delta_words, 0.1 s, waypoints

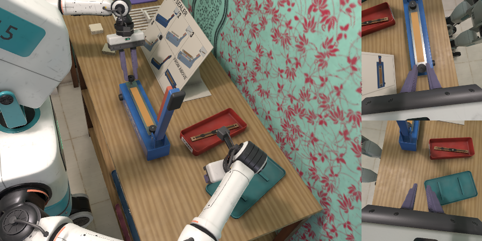R 184 863 517, -13 93 35, 93 0 36, 29. L -102 907 964, 14 93 -34, -92 0 -39, 26. Base. Camera 1028, 8 76 64, 100 -10 0

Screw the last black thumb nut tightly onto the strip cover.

R down 1 tipaway 0 L right 1 near 1 tipaway 0 close 26 B500500500
